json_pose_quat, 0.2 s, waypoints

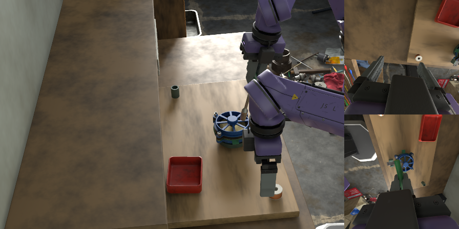R 399 -37 248, 18 -7 -98, 98 14 17, 11. L 410 261 206, 0 0 -100, 0 -100 0, 94. Base. Camera 538 1027 982, 6 -78 -62, -100 -1 -7
{"right": {"position": [0.399, -0.037, 0.248], "rotation": [0.091, 0.654, 0.750, 0.032], "gripper": 0.011}, "left": {"position": [0.410, 0.261, 0.206], "rotation": [0.002, -1.000, 0.002, 0.000], "gripper": 0.094}, "base": [0.000, 0.000, 0.000]}

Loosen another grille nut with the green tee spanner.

{"right": {"position": [0.373, -0.015, 0.240], "rotation": [0.117, 0.678, 0.724, 0.038], "gripper": 0.000}}
